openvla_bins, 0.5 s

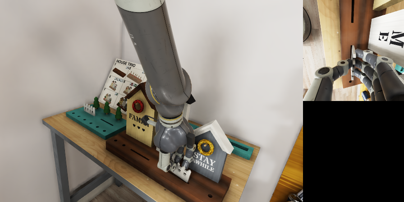R 73 191 592, 12 80 58, 61 -52 59, 0, tips 0 -13 175, 30 11 178, 0 10 178, -30 10 178. Base. Camera 492, 8 -92 -38

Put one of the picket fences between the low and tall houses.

132 133 136 94 121 131 0 128 128 128 128 128 128 128 128 128 128 128 128 128 128 128
